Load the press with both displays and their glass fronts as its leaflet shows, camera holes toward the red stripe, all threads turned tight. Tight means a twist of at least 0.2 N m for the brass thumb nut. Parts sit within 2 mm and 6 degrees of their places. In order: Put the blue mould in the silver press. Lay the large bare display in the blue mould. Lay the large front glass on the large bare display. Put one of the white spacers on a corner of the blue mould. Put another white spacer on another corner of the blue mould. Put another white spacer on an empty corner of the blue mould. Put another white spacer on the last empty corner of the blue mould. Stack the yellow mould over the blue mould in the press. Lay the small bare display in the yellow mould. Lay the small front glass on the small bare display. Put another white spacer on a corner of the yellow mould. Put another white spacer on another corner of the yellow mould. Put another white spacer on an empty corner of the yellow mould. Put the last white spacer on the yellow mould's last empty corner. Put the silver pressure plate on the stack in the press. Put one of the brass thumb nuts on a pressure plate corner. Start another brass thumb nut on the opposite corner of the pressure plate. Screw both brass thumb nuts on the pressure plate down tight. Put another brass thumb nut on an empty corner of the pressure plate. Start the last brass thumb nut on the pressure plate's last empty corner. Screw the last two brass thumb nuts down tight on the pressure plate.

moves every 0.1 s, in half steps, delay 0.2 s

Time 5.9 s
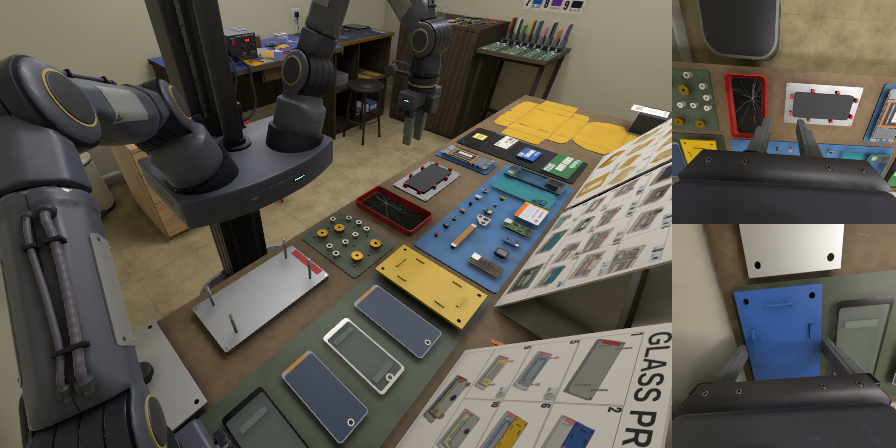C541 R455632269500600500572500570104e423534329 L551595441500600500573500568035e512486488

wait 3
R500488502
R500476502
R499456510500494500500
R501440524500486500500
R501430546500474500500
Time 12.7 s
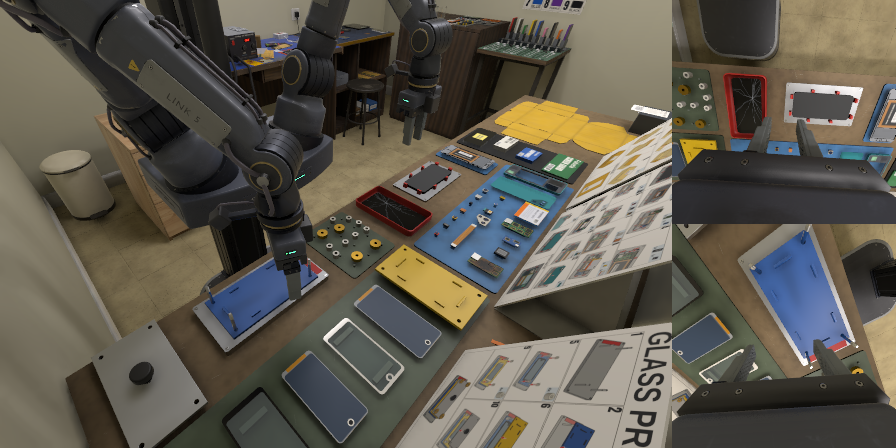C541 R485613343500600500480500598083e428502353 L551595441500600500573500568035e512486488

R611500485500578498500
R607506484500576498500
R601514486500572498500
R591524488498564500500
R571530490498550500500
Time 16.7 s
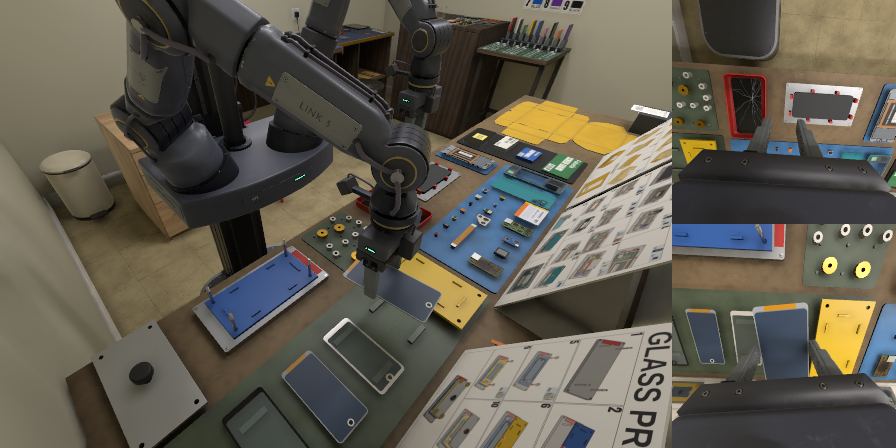C541 R519608339501600500559500581069e455512358 L551595442500600500573500568035e512486488

R395496514500428500500
R391498516502426500500
R391498516500424502500
R391500514500424502500
R395500514500426500500
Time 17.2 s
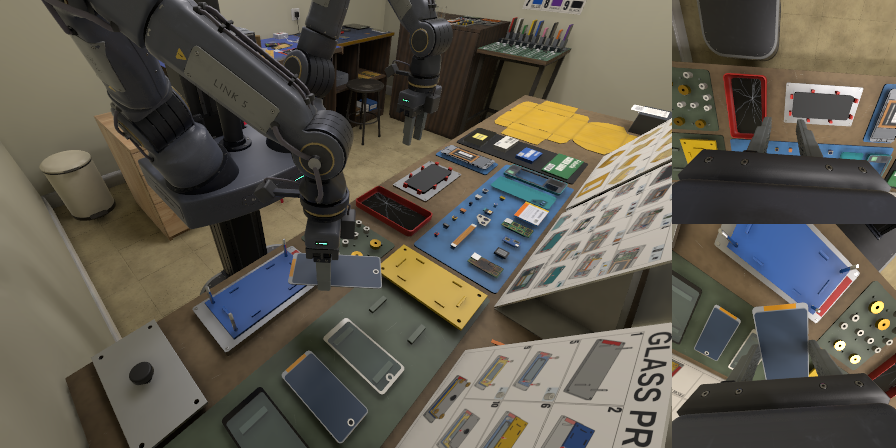C541 R494607343501600500500500600069e434502355 L551595442500600500573500568035e512486488

R399504515500432500500
R409510514500438500500
R425522513500448502500
R443536509500458502500
R462550506500474500500
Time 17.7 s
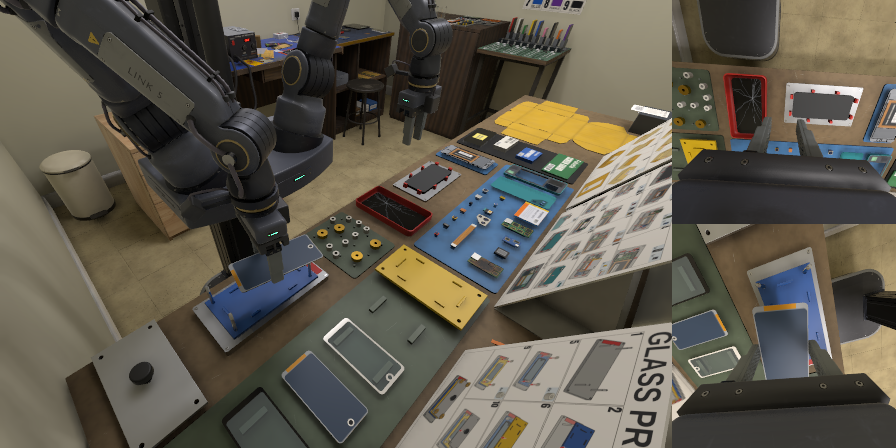C541 R469608346501600500443501582069e414496358 L551595441500600500573500568035e512486488

R476556505500486500500
R490554503500494500500
R496548502
R498534500
R500518500
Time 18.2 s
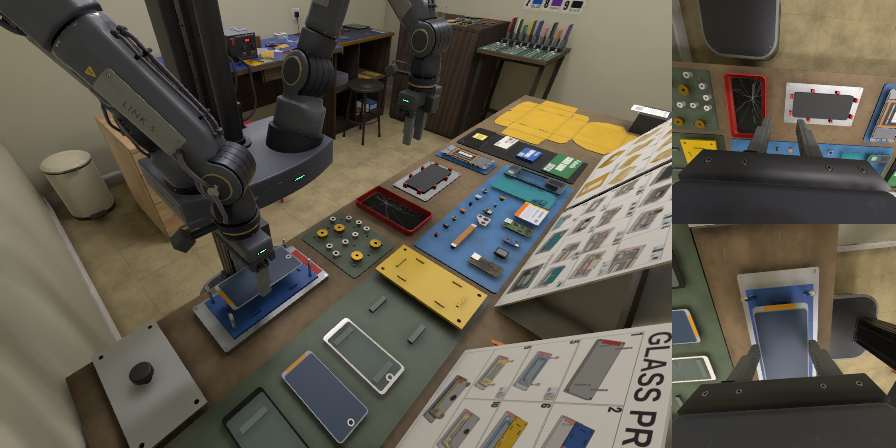C541 R462621348500600500430500571069e414499353 L551595441500600500573500568035e512486488

R500508500
hold
hold
R498498502
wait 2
R498510502
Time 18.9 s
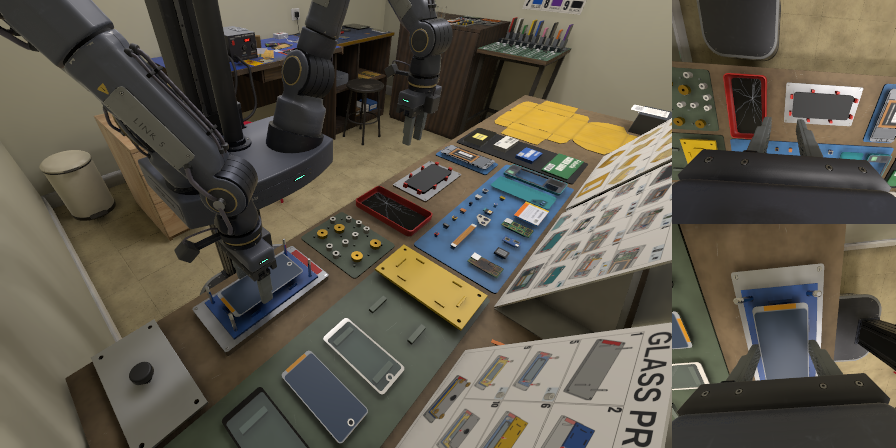C541 R462625348500600500430500571069e417502351 L551595441500600500573500568035e512486488

R500520502
R500522502
R498516502
R498510500
R498508500
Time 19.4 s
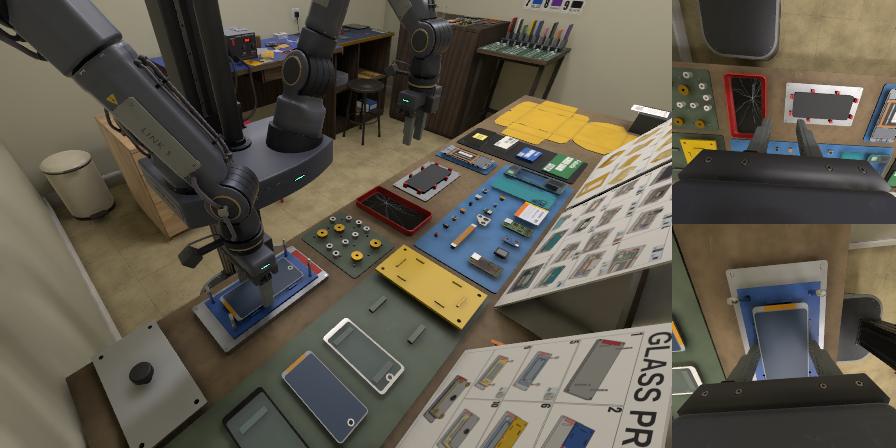C541 R462629348500600500430500571069e420504349 L551595441500600500573500568035e512486488

hold
hold
R498502502500500500513
hold
hold
hold
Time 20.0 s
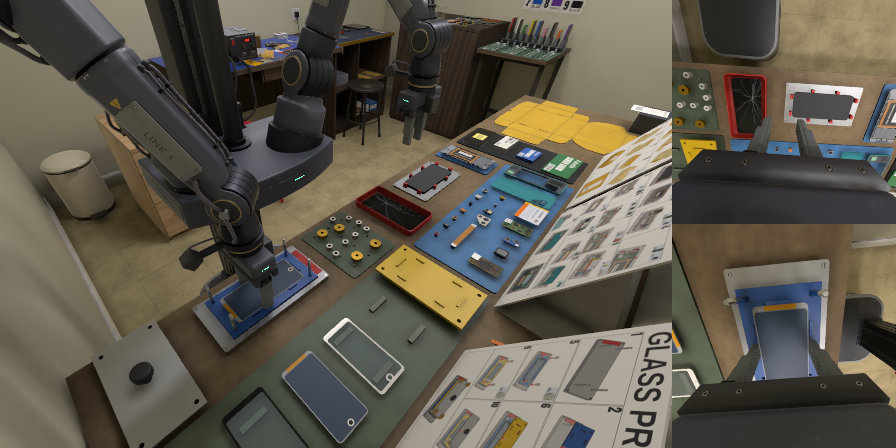C541 R462630348500600500430500571071e421505348 L551595441500600500573500568035e512486488

hold
hold
R500492500
R500478498500502500500
R501460490500510500500
R503446477500518500500 L498498502
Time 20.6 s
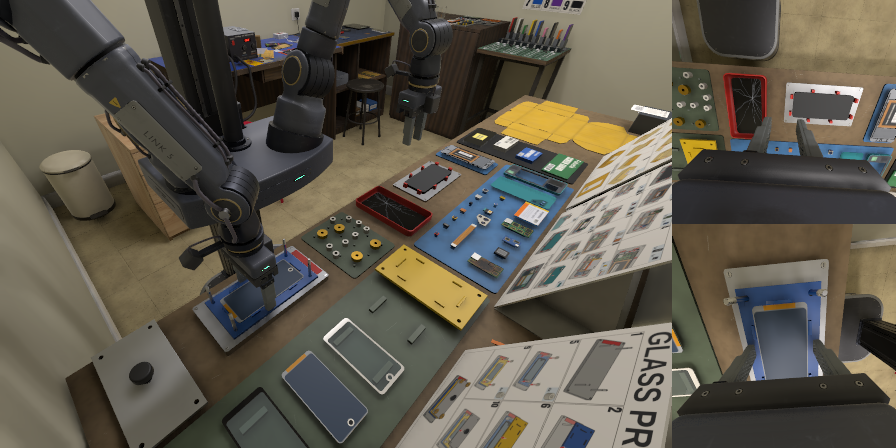C541 R462629348500600500430500571082e421504349 L551595441500600500573500568035e512486488

R507440459500530500500
R512444444500542500500
R517456424500558500500
R520470411500568500500
R521484401500574500500
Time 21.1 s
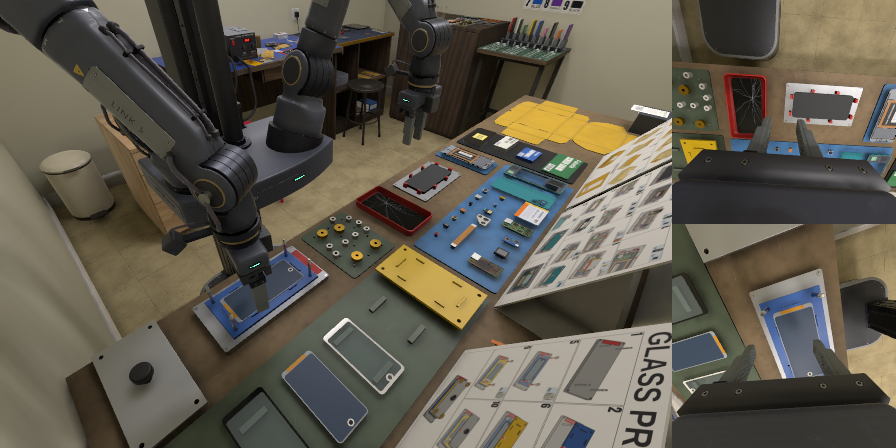C541 R464616338500600500450500587082e414500353 L551595442500600500573500568035e512486488

R523494399500576500500
R522498397500578500500
R523500399498576500500
R521506403498574500500
R522514407498570500500e536550464
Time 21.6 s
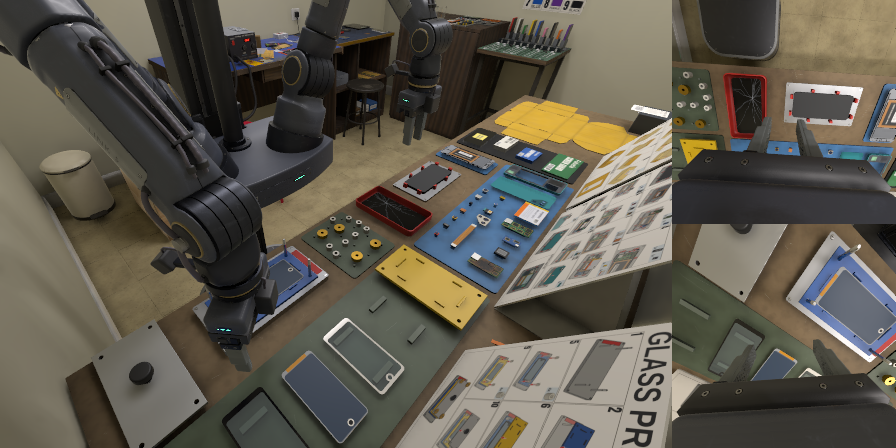C541 R470613312500600501516499599082e419505348 L551595441500600500573500568035e512486488

R519524419498562498500
R515532434498550498500
R508536451500536500500
R507534469500524500500
R502526484498514500500
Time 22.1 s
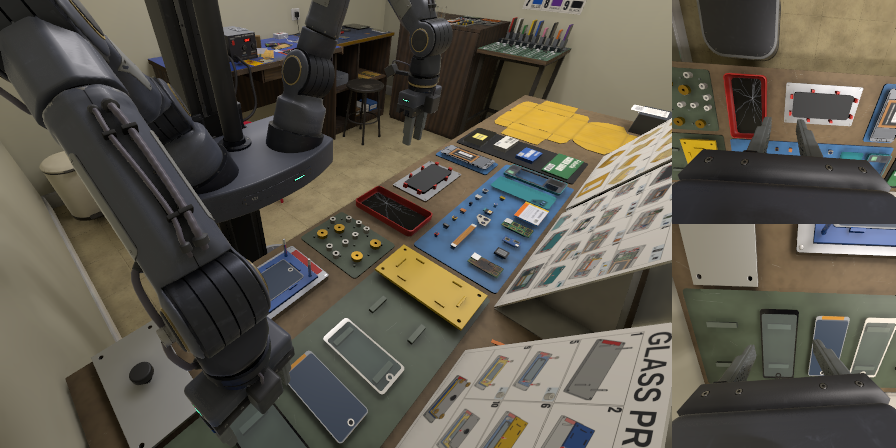C541 R475619291500600500565500576082e428517339 L551595441500600500573500568035e512486488

R502516496
R500506500
hold
hold
hold
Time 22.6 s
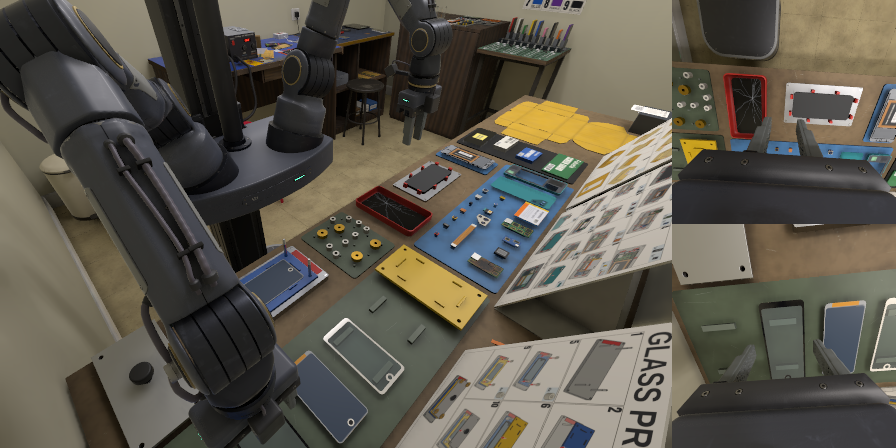C541 R475624287500600500571500570082e431523337 L551595441500600500573500568035e512486488

R498522502
R498542502
R498546502
R500530502
R500514500
R498504500
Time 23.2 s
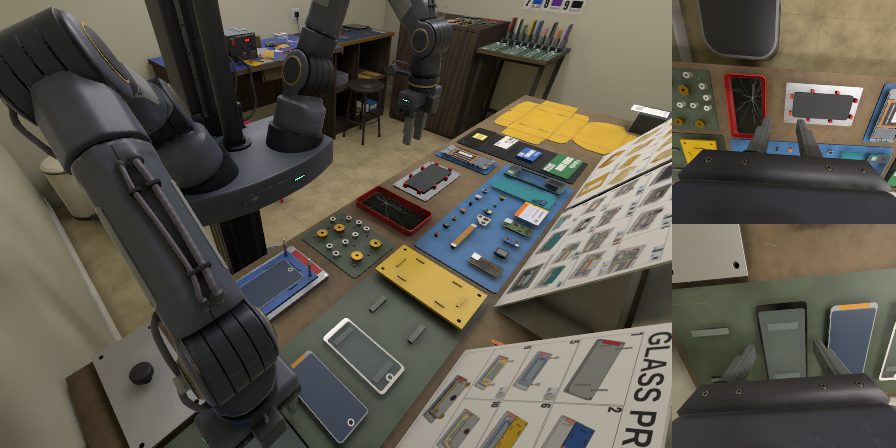C541 R475632288500600500571500570082e433527335 L551595441500600500573500568035e512486488

hold
R498498502500500500483
hold
hold
hold
hold
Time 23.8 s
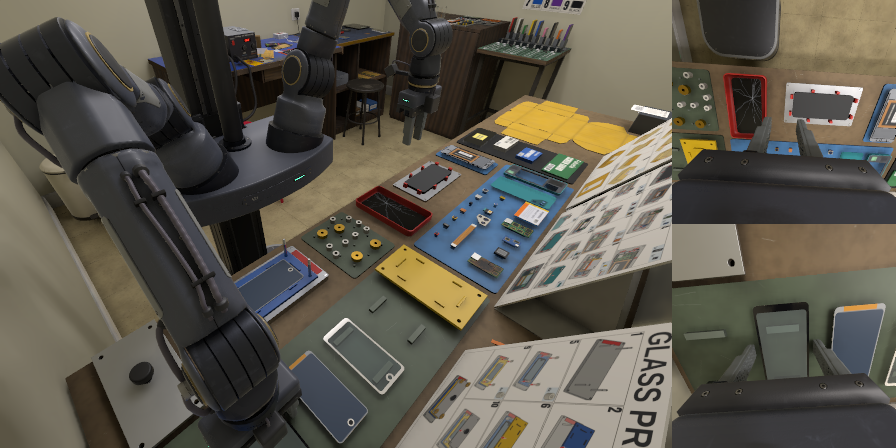C541 R475633287500600500571500570082e433528335 L551595441500600500573500568035e512486488

hold
hold
R498500502500500498495
hold
R498498502500500500500
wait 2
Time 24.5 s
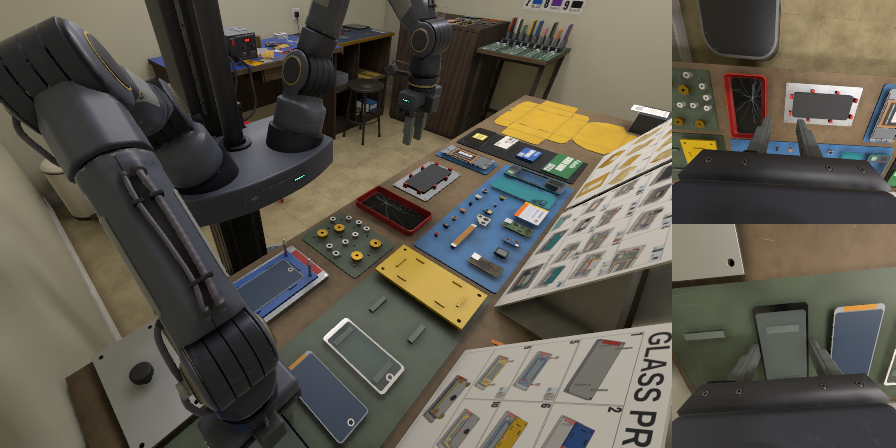C541 R475633288501600500571500570069e432527335 L551595441500600500573500568035e512486488

R500488500
R500474500
R498450502
R497432506
R494416521
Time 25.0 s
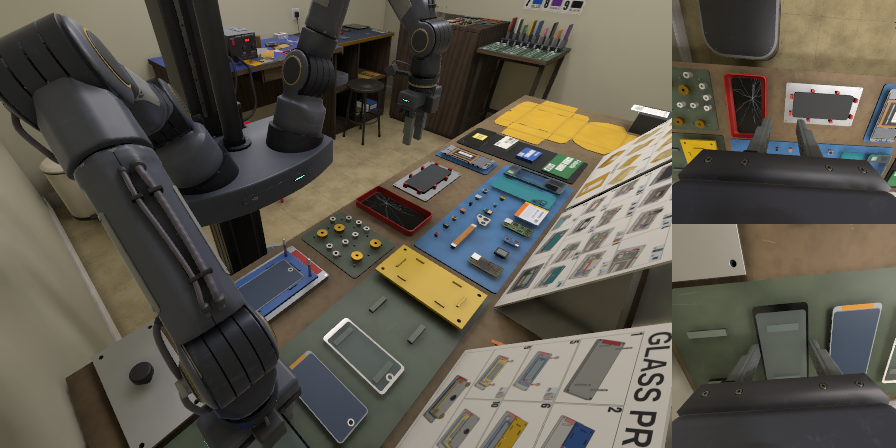C541 R475631287500600500571500570069e432526335 L551595441500600500573500568035e512486488

R492414537
R487426562500496500500
R481444581502490500500
R477466597502478500500
R476482603500466500500
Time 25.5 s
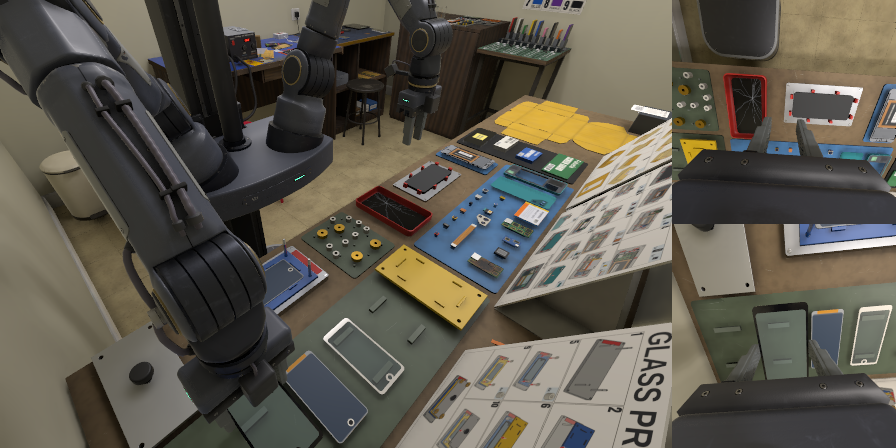C541 R474612295500600499571500571069e427512343 L551595441500600500573500568035e512486488

R477494597500450500500
R478496591500438502500
R481498577502430502500
R482498569500424500500
R483500564500422500500
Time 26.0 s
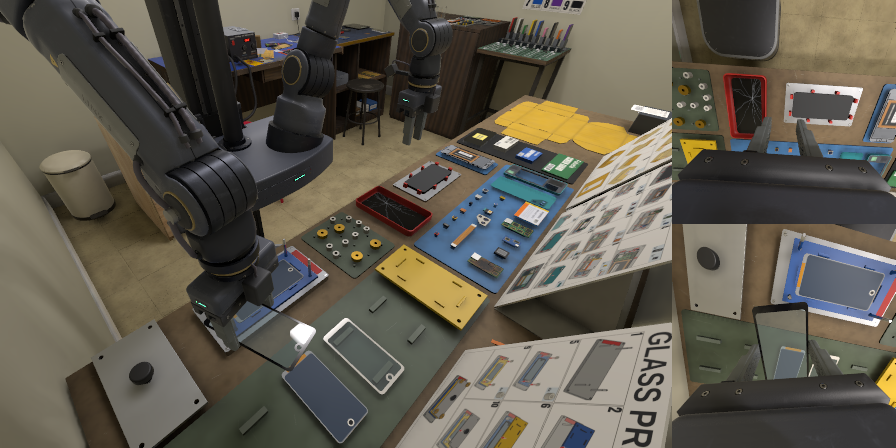C541 R468607321500600499536500593069e416498355 L551595442500600500573500568035e512486488

R485500564500422500500
R485502562502424500500
R483506562500424500500
R484518558500430500500
R488532550500440500500
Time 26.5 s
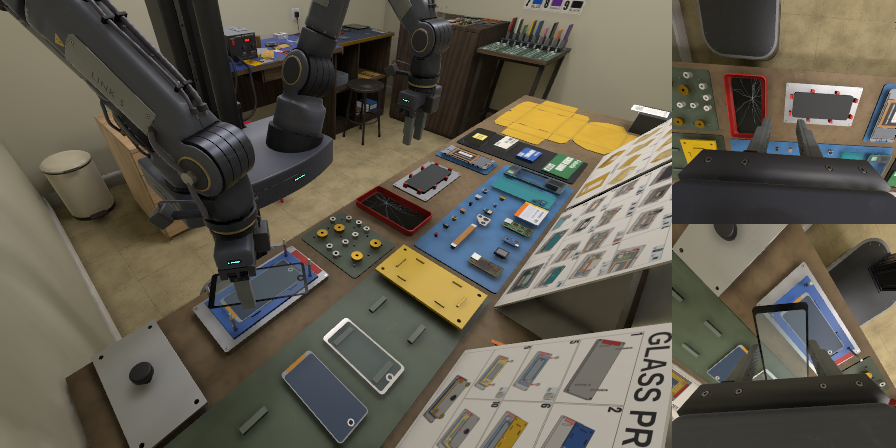C541 R465607336500600500475500597069e411496358 L551595441500600500573500568035e512486488

R492546537502454500500
R493554527500468500500
R496554515500482500500
R497548508e525526471
R498534502
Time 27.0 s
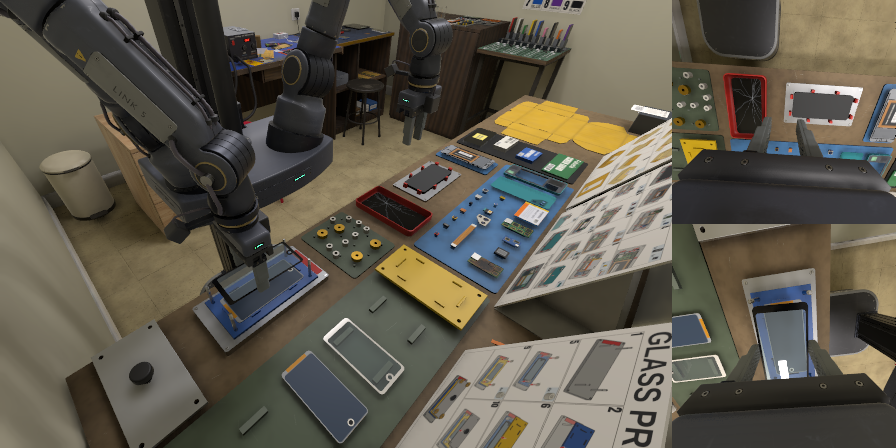C541 R462618347500600500431500572069e414499354 L551595441500600500573500568035e512486488

R498522500
hold
R498504502
hold
hold
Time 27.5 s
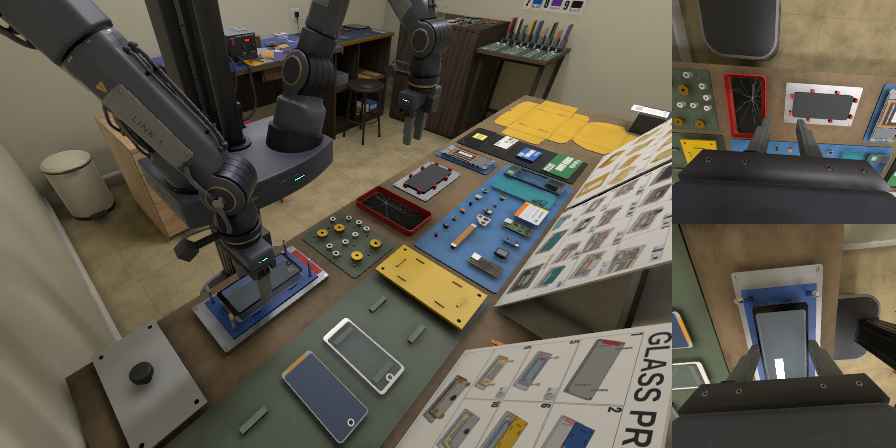C541 R462625348500600500430500571069e417502351 L551595441500600500573500568035e512486488

R500498500
hold
R500500500
R500508502
R500514502
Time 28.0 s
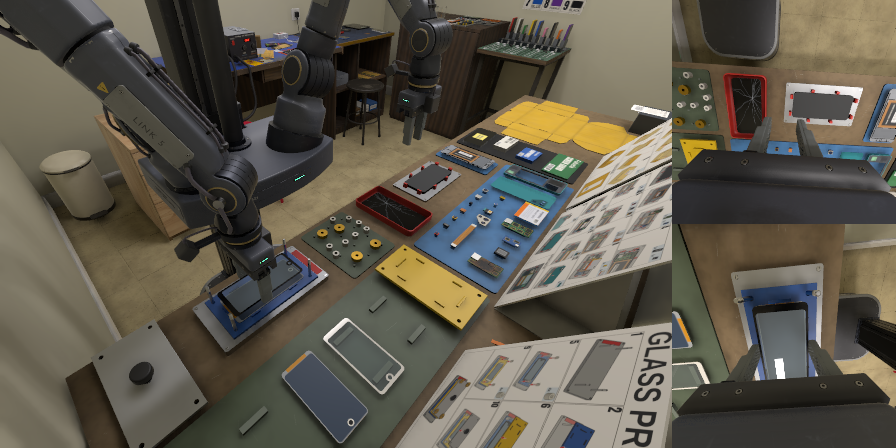C541 R462625348500600500430500571069e417502351 L551595442500600500573500568035e512486488

R500516502
R498516500
R498512500
R498508500
hold
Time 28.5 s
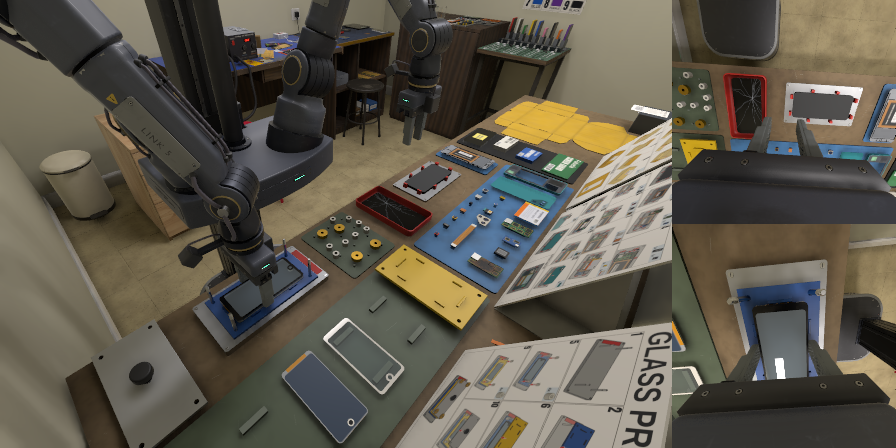C541 R462629348500600500430500572069e420504349 L551595441500600500573500568035e512486488

hold
hold
R500500502500500500513
hold
hold
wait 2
